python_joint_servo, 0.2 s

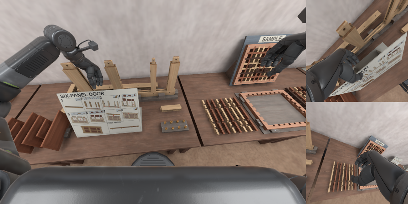R joints 101 85 -67 120 79 -96 48, 371 -412 450, 0 -1 -100, 95 -30 1, 40, tips 15 19 124, 21 74 126, 4 75 126, -12 75 121, -28 77 109. L joints 77 56 -65 96 83 -96 36, 441 291 293, -50 -5 -87, -87 6 50, 36, tips 15 -22 125, 21 -72 125, 4 -72 125, -13 -73 121, -28 -75 109. Torso joints 393. Base. Head 0 55. Camera 62 0 676, 57 0 -82, 0 -100 0
right.servo_j([1.767, 1.487, -1.164, 2.094, 1.374, -1.672, 0.832])
right.gripper.move(0.040)
right.move_thumb(0.015, 0.019, 0.124)
right.move_index(0.021, 0.074, 0.126)
right.move_middle(0.004, 0.075, 0.126)
right.move_ring(-0.012, 0.075, 0.121)
right.move_little(-0.028, 0.077, 0.109)
left.servo_j([1.336, 0.981, -1.131, 1.684, 1.448, -1.683, 0.635])
left.gripper.move(0.036)
left.move_thumb(0.015, -0.022, 0.125)
left.move_index(0.021, -0.072, 0.125)
left.move_middle(0.004, -0.072, 0.125)
left.move_ring(-0.013, -0.073, 0.121)
left.move_little(-0.028, -0.075, 0.109)
torso.move(0.393)
base.move(0.000, 0.000, 0.000)
head.move(-0.001, 0.958)

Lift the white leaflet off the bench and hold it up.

right.move_index(0.021, 0.075, 0.126)
right.move_ring(-0.012, 0.074, 0.121)
right.move_little(-0.028, 0.076, 0.109)
left.servo_j([1.337, 0.980, -1.131, 1.683, 1.448, -1.684, 0.633])
left.move_thumb(0.015, -0.021, 0.125)
left.move_middle(0.004, -0.072, 0.126)
left.move_little(-0.028, -0.076, 0.109)
